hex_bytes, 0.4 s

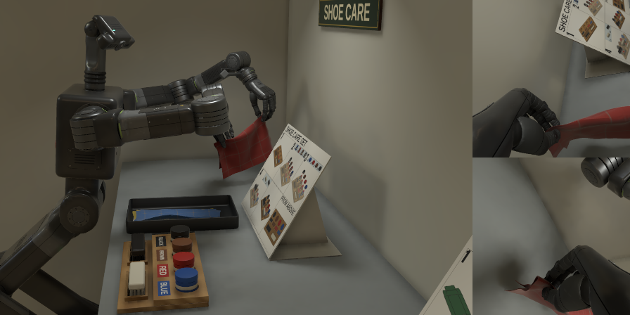R -46 441 1866, 35 93 10, -27 0 96, 0, tips 15 39 124, 21 54 126, 4 55 126, -12 49 122, -28 50 109. L 93 361 1931, 9 99 9, -74 1 67, 0, tips 15 -40 124, 21 -55 125, 4 -55 125, -13 -50 122, -27 -52 109. Base. Camera 602, 0 25 97, 100 0 0

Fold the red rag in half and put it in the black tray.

8A37D06E87E19597D8FFF80080080080080080080080080080080080080080080089A7FE87782B890999FFF800800800800800800800800800800800800800800800800800800
